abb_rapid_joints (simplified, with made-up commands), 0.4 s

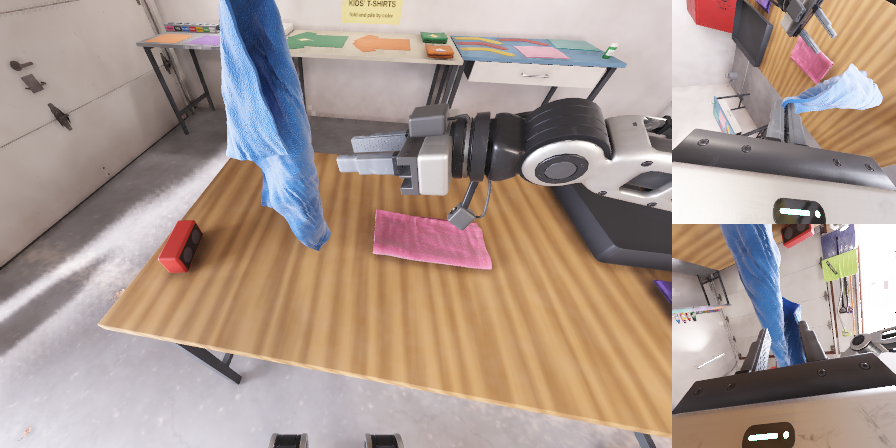R joints 83 60 -83 131 75 -20 13, 411 -25 334, 39 87 -29, -91 41 0, 40. L joints 114 32 -66 65 123 -93 -119, 491 95 558, 12 -70 -71, -13 70 -71, 3. Torso joints 448. Base. Head 0 48. Camera 119 0 519, 67 0 -74, 0 -100 0
T_ROB_R: MoveAbsJ [82.6,60.2,-83.0,130.9,75.1,-20.4,13.1], v10, fine, tool0;
T_ROB_R: g_MoveTo 39.9;
T_ROB_L: MoveAbsJ [113.9,31.5,-66.1,64.7,122.8,-93.5,-119.1], v10, fine, tool0;
T_ROB_L: g_MoveTo 2.7;
Set_torso [447.6];
Set_base [0.0,0.0,0.0];
Set_head [0.1,48.1];

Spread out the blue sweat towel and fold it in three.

T_ROB_R: MoveAbsJ [83.0,54.2,-82.7,127.9,76.0,-20.3,12.1], v80, fine, tool0;
T_ROB_R: g_MoveTo 34.9;
T_ROB_L: MoveAbsJ [113.9,31.5,-66.1,64.6,122.8,-93.5,-119.2], v10, fine, tool0;
T_ROB_L: g_MoveTo 1.0;
Set_base [0.0,-0.1,0.0];
